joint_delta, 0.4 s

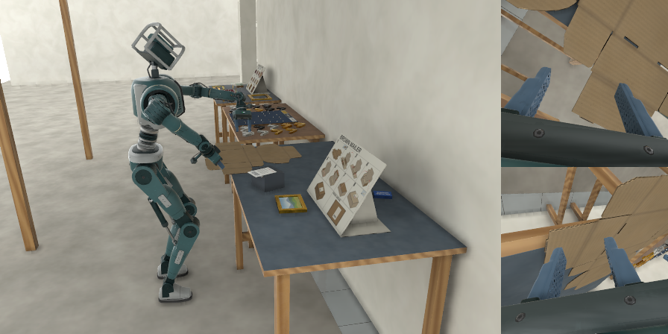R joints 9 98 -54 132 -87 10 -5, 314 -261 878, 41 57 -72, -50 79 34, 46. L joints 73 53 -80 83 -77 72 -44, 515 238 910, 1 -44 -90, -94 -31 15, 76. Torso joints 411. Base. Camera 172 -2210 1567, 14 93 -34, 99 -16 -2

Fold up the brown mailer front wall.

R683504263501799451202500 L487497514471537499490500 B500500500
